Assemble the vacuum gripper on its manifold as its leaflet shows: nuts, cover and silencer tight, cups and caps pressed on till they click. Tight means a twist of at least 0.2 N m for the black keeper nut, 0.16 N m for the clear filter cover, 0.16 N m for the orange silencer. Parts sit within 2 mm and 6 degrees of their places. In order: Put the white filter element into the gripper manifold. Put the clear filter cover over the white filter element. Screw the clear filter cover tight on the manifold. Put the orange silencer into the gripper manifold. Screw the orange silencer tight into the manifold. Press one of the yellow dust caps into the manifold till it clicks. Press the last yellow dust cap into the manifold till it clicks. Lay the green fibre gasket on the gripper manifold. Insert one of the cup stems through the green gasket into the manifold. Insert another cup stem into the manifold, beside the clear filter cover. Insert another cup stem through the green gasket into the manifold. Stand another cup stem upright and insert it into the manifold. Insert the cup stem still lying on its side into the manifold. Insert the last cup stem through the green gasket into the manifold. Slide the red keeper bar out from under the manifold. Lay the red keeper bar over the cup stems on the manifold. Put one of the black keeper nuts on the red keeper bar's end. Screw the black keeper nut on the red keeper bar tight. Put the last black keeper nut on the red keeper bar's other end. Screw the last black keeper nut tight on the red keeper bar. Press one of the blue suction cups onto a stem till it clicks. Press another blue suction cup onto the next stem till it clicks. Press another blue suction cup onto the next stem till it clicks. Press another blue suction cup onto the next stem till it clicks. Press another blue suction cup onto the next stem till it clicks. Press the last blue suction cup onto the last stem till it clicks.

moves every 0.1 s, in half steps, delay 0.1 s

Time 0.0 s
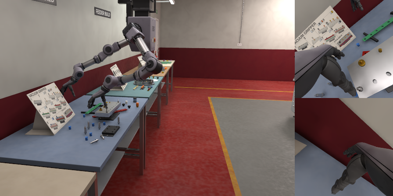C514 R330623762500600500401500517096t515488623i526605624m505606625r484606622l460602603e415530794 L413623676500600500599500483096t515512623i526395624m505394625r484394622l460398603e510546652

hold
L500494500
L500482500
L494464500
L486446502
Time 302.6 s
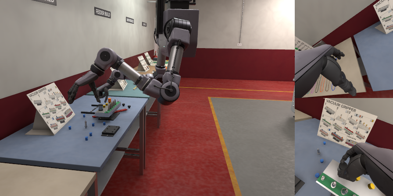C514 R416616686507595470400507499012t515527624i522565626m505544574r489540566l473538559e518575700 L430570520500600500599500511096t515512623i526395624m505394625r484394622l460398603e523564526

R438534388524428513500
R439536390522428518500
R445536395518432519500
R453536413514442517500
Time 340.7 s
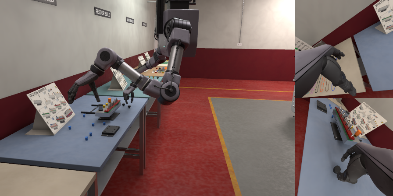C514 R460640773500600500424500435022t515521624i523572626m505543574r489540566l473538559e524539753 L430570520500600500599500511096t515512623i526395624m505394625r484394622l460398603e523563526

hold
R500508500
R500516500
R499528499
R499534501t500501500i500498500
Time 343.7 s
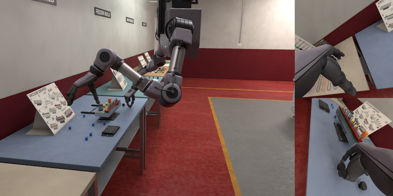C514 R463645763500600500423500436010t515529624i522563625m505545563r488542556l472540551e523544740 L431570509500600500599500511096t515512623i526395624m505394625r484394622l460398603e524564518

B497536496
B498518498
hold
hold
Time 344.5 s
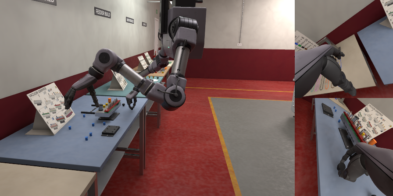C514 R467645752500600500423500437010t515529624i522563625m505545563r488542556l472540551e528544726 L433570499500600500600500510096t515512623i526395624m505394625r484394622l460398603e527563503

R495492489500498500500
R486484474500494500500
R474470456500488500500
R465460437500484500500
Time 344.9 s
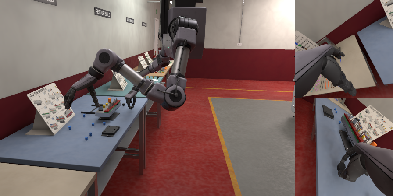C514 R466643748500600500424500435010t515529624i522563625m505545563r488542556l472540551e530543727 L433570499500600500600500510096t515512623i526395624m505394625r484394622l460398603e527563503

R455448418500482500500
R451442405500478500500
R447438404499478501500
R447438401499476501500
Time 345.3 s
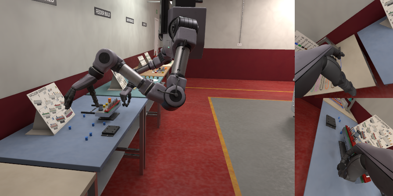C514 R456632731500600501434501425010t515529624i522563625m505545563r488542556l472540551e534539730 L433570499500600500600500510096t515512623i526395624m505394625r484394622l460398603e527563503

R447438401499476501500
R447438401499476499500
R447438404499478499500
R447442404500478500500
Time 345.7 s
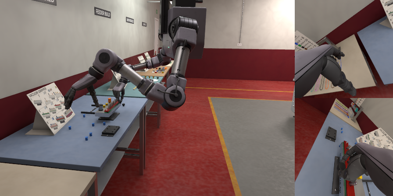C514 R446619711500600500448500415010t515529624i522563625m505545563r488542556l472540551e532541729 L433570499500600500600500510096t515512623i526395624m505394625r484394622l460398603e526563503

R447458404499478501500
R449476403499478501500
R450500407500480500500
R451518408500480500500
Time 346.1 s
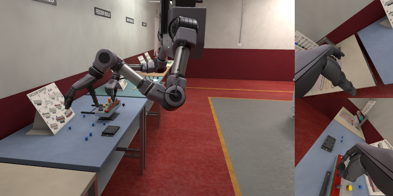C514 R435612691499600500462500408010t515529624i522563625m505545563r488542556l472540551e524553718 L433570499500600500600500510096t515512623i526395624m505394625r484394622l460398603e526564503

R458530421500482500500
R468532440500486500500
R482526464
R492520483
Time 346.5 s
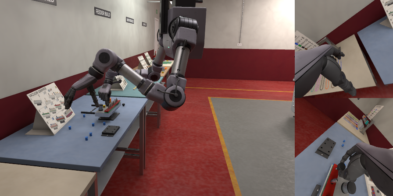C514 R427617677500600500472500404010t515529624i522563625m505545563r488542556l472540551e512566697 L433570498500600500600500510096t515512623i526395624m505394625r484394622l460398603e526564503

R499510496500498500500
hold
R499500501500500500500
R501500501
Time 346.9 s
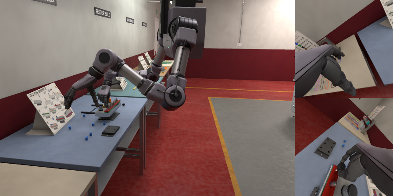C514 R426619675500600500473500404010t515529624i522563625m505545563r488542556l472540551e510567693 L433570499500600500600500510096t515512623i526395624m505394625r484394622l460398603e527563503

hold
R500500500
R500502500
R501506501
R501508501
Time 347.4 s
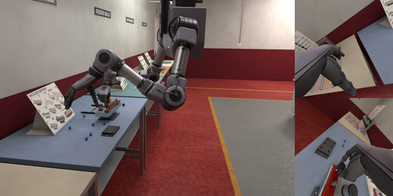C514 R426619676500600500473500404010t515529624i522563625m505545563r488542556l472540551e510567693 L433570499500600500600500510096t515512623i526395624m505394625r484394622l460398603e527563503

R501508501
R500508500
R500510500
R500510500
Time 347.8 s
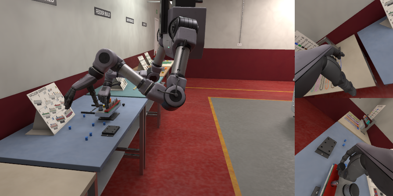C514 R427621676500600500473500404010t515529624i522563625m505545563r488542556l472540551e510567693 L433570499500600500600500510096t515512623i526395624m505394625r484394622l460398603e527563503

R500508500
hold
hold
hold
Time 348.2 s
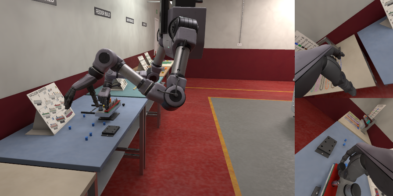C514 R427623676500600500473500404010t515529624i522563625m505545563r488542556l472540551e510567692 L433570499500600500600500510096t515512623i526395624m505394625r484394622l460398603e527563503

hold
R501500501500526500500t504517495i498481493r500501500l500501500
R501502501500554500500t504518495i498480492
R503502503501584499500t504519494
R503502503501606499500
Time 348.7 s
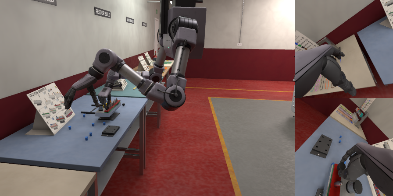C514 R426623676500600500450500414010t515529624i522563625m505545563r488543556l472540551e514568693 L433570499500600500600500510096t515512623i526395624m505394625r484394622l460398603e527563503

R504502502501614501500
R504502502501618501500i498479492
R504502502501618501500
R506502500501618501500
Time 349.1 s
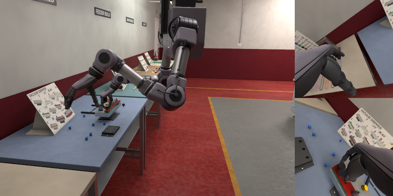C514 R427623676501600499403501477010t515529624i522563625m505545563r488543556l472540551e529574684 L433570498500600500600500510096t515512623i526395624m505394625r484394622l460398603e527563503

R506502500503618500500
R504502499503620500500
R504502499504618499500
R504502496503620500500
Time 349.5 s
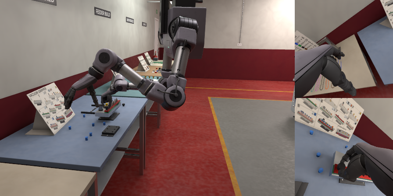C514 R428623676500600499417500556010t515529624i522563625m505545563r488543556l472540551e531577661 L433570498500600500600500510096t515512623i526395624m505394625r484394622l460398603e527563503

R503502497501618499500
R503502497501620499500
R502502496503618497500
R502502496502618496500t503515496i499485494
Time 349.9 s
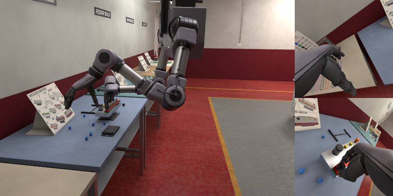C514 R428623676499600499486500599010t515529624i522563625m505545563r488543556l472540551e517575649 L433570499500600500600500510096t515512623i526395624m505394625r484394622l460398603e527563503

R502500496500598497500t501505499i499495499
R502500496500574497500t501500500i500501500
R501500499500544497500t501500500
Rt500499500i500501500
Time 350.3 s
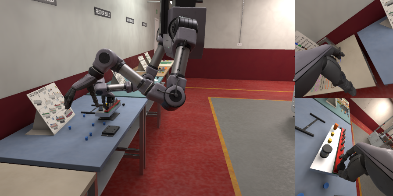C514 R428623675499600500547500588012t514528624i522564626m505545563r488543556l472540551e499570648 L433570499500600500600500510096t515512623i526395624m505394625r484394622l460398603e527564503

hold
Rt500498500i500502500
Rt500498500
Rt501498500
R500500500500486500500t501499500i500501500m500499503r500499502l500499502
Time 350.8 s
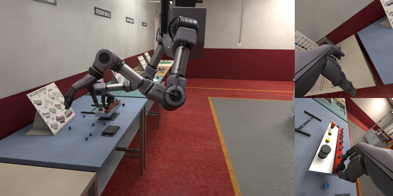C514 R428623675500600500550500587015t514526624i522566626m505545563r488543556l472540551e496569648 L433570499500600500600500510096t515512623i526395624m505394625r484394622l460398603e527563503

R500500500500462500500i500501500m500500506r500498506l500499504
R501500501500430500500m500498507r500497507l500499504
R503500503499402501500i500501500m500500506r500498506l500499505
R503500503500386500500m500500505r500499504l500499504
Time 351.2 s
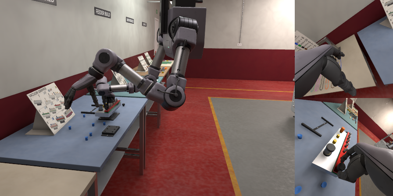C514 R428623676500600500517500598016t515525624i522568626m505543569r489540562l473539555e503572647 L433570498500600500600500510096t515512623i526395624m505394625r484394622l460398603e526563503

R500500503501380501500r500500503l500499504
R497498503500378503500m500500502
R497498503499378501500m500500501
R497498503500380503500m500500501l500499501
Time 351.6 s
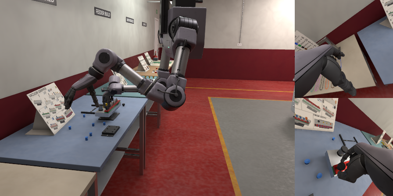C514 R428623676501600500438501578016t515525624i522568626m505544573r489540566l473538559e523577651 L433570498500600500600500510096t515512623i526395624m505394625r484394622l460398603e526563503

R497498503500378503500
R496498501499378501500
R494498500497378500500
R496498498497380500500
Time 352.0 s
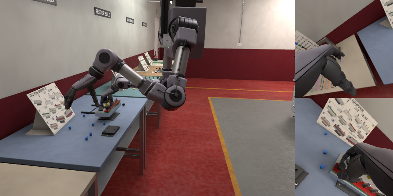C514 R428623676501600501401501514016t515525624i522568626m505544574r489540566l473537560e532577669 L433570498500600500600500510096t515512623i526395624m505394625r484394622l460398603e527563503

R496498498497380500500
R496498498497378500500
R497498497496378498500
R497498497496378498500
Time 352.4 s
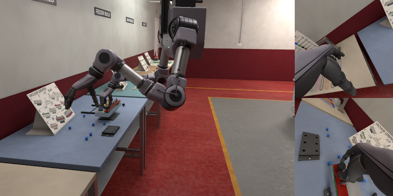C514 R427623676500600502431502428016t515525624i522568626m505544574r489540566l473537560e524571690 L433570499500600500600500510096t515512623i526395624m505394625r484394622l460398603e527563503

R499496496496376498500
R499494496496390498500t500502501i500496500
R500496494497410497500t500504501i500495500
Rt500504500i500495500
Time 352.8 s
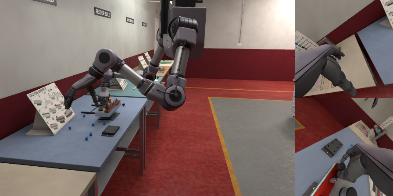C514 R427623676499600501497501400016t515525624i522567626m505544574r489540566l473537560e503566689 L433570499500600500600500510096t515512623i526395624m505394625r484394622l460398603e526564503

R500498500500512497500t500503499i500497499
R501500504500562497500t501511497i499490497m500500498r500500499l500500498
R501500504500598500500t502518495i499483494m500500497r500500497l500500497
R500500503500614500500t503520494i498479492m500500497
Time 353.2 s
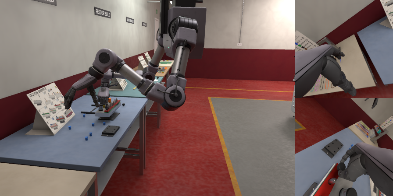C514 R427623676500600501490501400010t514529624i522564626m505544573r489540565l473537559e502566689 L433570499500600500600500510096t515512623i526395624m505394625r484394622l460398603e526563503

R503500503499622501500t503520494i498479492m500500497r500500497l500500497
R501500504499622501500m500500497r500500497
R501500504500622503500t504518495i498481493m500500497l500500498
R503500503500622503500t505516495i499482493m500500497r500500497l500500498
